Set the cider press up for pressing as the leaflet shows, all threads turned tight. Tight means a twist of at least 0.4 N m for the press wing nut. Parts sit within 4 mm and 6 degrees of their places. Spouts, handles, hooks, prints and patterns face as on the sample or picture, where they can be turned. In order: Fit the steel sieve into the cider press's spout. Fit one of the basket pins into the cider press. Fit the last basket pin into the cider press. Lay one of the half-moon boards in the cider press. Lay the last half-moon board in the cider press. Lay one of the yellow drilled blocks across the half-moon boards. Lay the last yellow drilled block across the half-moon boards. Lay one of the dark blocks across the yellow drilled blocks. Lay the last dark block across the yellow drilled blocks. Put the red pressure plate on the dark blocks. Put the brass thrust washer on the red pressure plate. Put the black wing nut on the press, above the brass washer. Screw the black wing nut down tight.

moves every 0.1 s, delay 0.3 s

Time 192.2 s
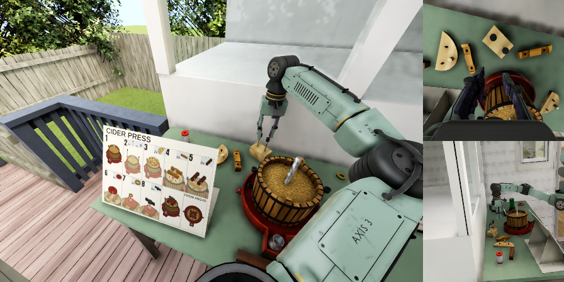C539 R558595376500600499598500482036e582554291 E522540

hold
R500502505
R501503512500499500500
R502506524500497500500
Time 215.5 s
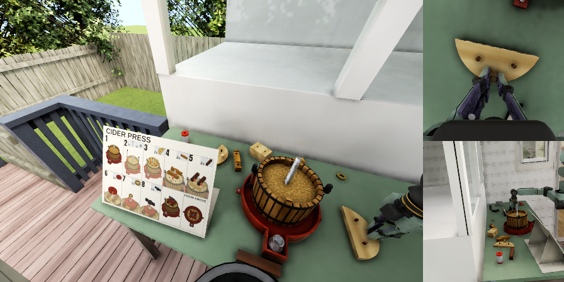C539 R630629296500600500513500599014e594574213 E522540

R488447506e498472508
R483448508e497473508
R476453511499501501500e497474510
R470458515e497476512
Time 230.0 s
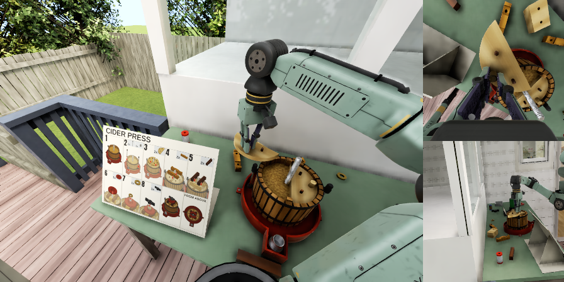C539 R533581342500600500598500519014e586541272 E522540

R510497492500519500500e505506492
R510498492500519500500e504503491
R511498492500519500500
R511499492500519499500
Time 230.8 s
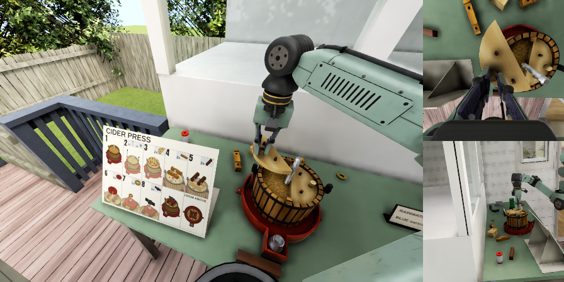C539 R542578335500600500593500463014e588539261 E522540

R507510497499519500500
R507511497500519500500
R507512498500517500500
R507513498500514500500
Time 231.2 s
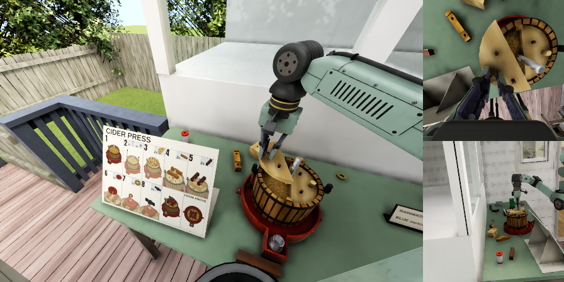C539 R546581333500600500576500435014e589541256 E522540

R505513498500508500500
R502513499
R500508500
hold
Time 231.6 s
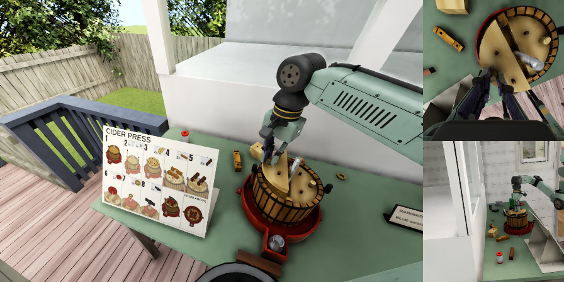C539 R548586332500600499560500420014e590541253 E522540

hold
hold
R501503499
R502506498
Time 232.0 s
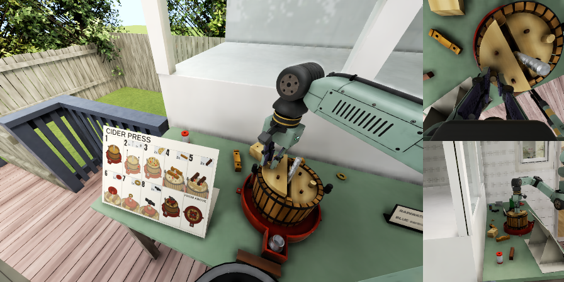C539 R549590332500600500559500419014e591543253 E522540

R502508499
R501508500
R500511500e500501499
R500513500
R500512500
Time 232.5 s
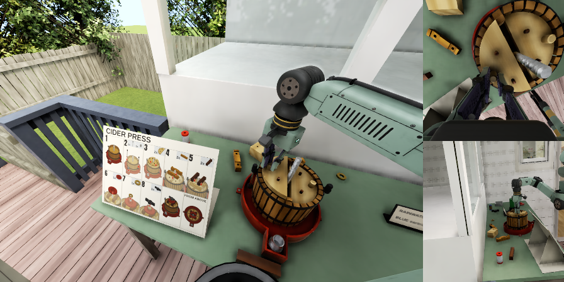C539 R550592331500600500559500419014e591544252 E522540

R500509500
hold
R500501500
hold
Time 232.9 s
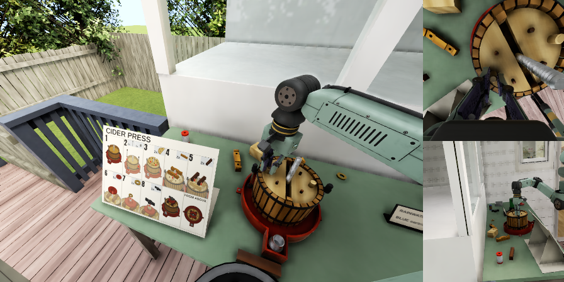C539 R550596331500600500559500419014e592545252 E522540

hold
R500500500500500500512
hold
hold
hold
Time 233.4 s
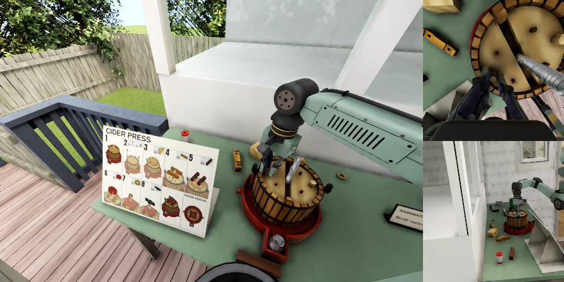C539 R550598331500600500559500419014e592545252 E522540

hold
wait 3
R500495500
R499488500
R497480501500501499500
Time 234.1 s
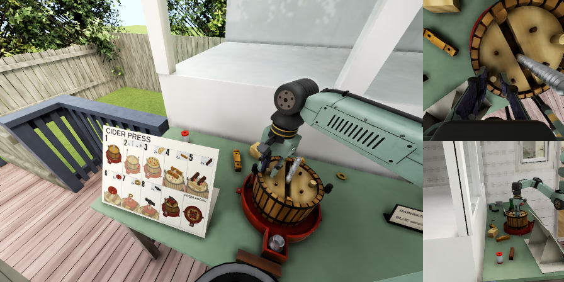C539 R550598331500600500559500419026e592545252 E522540

R494475503500503499500e499500511
R490474505500505500500e498500515
R489478507500505501500
R496484512500505500500
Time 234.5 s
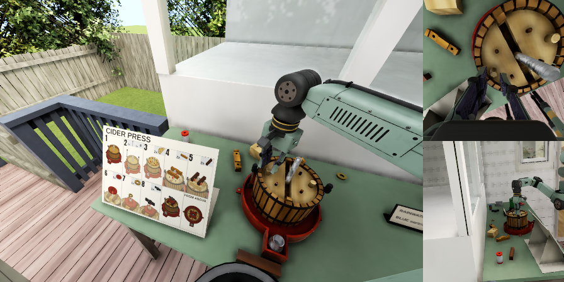C539 R549592332501600500558499418026e591543252 E522540

R507493519500505500519
R520504525499507500500
R530510529500508500500
R536514531500509500500e501508513
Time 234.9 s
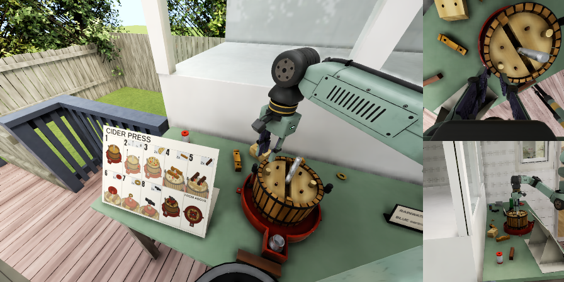C539 R546583336500600500552500414026e590542258 E522540

R539517531501510500500e500508514
R541519532501510499500e500509515
R541520532501510499500e500512518
R541520532501510499500e499513520
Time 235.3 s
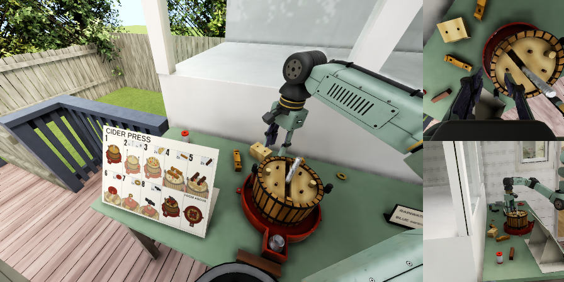C539 R559588348499600499541499409045e589544265 E522540

R541522532501511499500e498515521
R538526529501510499500e497515522
R535531527501510499500e497516522
R529536522501510499500
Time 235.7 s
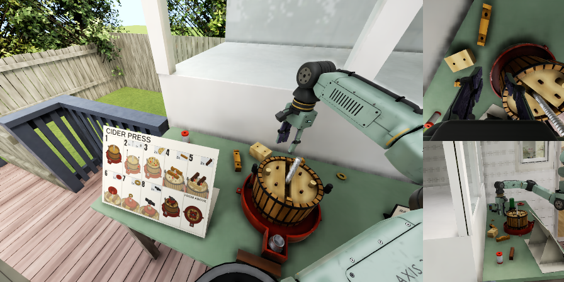C539 R576596361500600499527499404045e589549272 E522540

R523539517501509499500
R515538511501508500500
R508534506501506500500
R503527503501504499500e502510502
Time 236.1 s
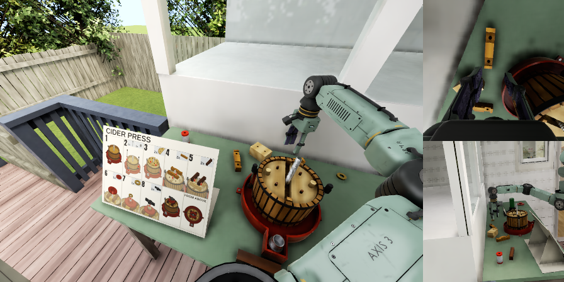C539 R591612373500600499510499401045e588559283 E522540

R501517502
R500508501
hold
hold
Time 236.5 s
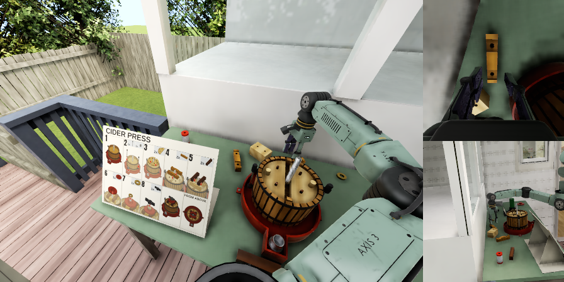C539 R593623374500600500504500400045e588564284 E522540

hold
R500504500
R500508501
R500515501
R500520501
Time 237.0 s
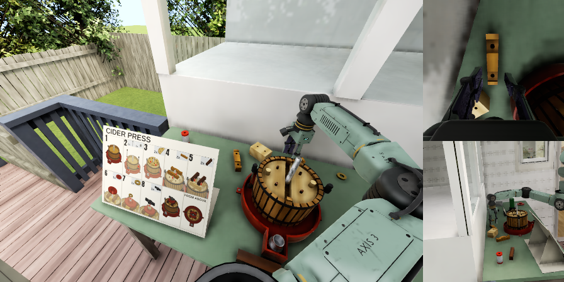C539 R593624375500600500504500400045e589564284 E522540

R500519501
R500515500
R500510500
R501508500
